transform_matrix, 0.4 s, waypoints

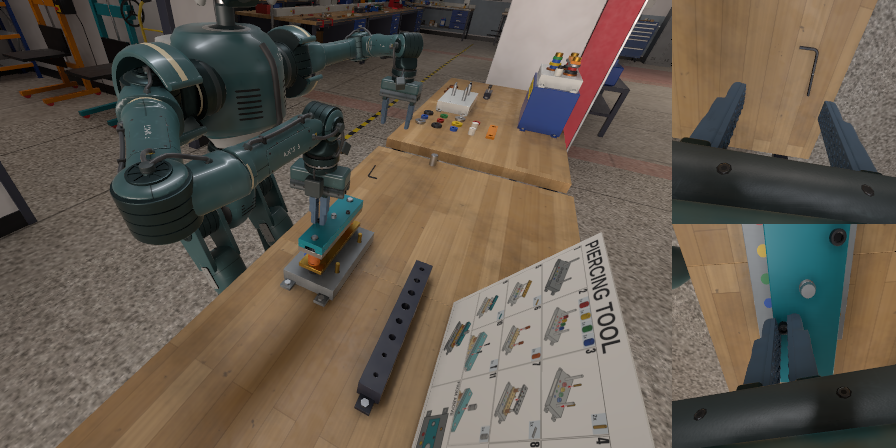R 349 -125 136, 1 -1 -100, 98 18 1, 8. L 338 346 205, 0 1 -100, -100 -1 0, 65. Base. Camera 626 -613 549, -35 72 -61, 88 47 6
right matrix: -0.177 0.984 0.006 0.349 0.984 0.178 -0.005 -0.125 -0.006 0.005 -1.000 0.136; gripper: 0.008
left matrix: 0.012 -1.000 -0.005 0.338 -1.000 -0.012 0.008 0.346 -0.008 0.005 -1.000 0.205; gripper: 0.065
base: 0.000 0.000 0.000

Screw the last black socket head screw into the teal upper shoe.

right matrix: -0.184 0.983 0.006 0.348 0.983 0.184 -0.004 -0.125 -0.005 0.005 -1.000 0.137; gripper: 0.023
left matrix: 0.012 -1.000 -0.004 0.338 -1.000 -0.012 0.007 0.346 -0.007 0.004 -1.000 0.206
